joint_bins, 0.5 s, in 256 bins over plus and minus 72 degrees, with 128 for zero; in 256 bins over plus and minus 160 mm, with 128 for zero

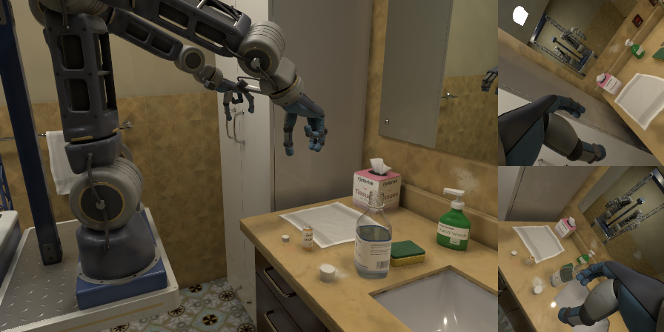R joints 15 -7 -10 123 33 36 -57, 572 -231 346, -1 0 -100, 99 17 -1, 51, tips 13 8 105, 20 71 105, 5 71 105, -9 34 55. L joints 11 -15 6 133 -4 11 1, 592 160 367, 23 9 -97, -97 -4 -24, 59, tips 13 -3 105, 20 -74 105, 5 -76 105, -9 -34 56. Torso joints 545. Camera 208 -820 519, 37 88 -29, 92 -39 -3

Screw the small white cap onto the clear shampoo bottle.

117 144 133 138 164 114 84 144 128 130 128 128 127 128 128 126 128 128 128 128 196 124 193 141 139 79 128 178 128 130 128 128 126 128 128 128 128 128 128 128 128
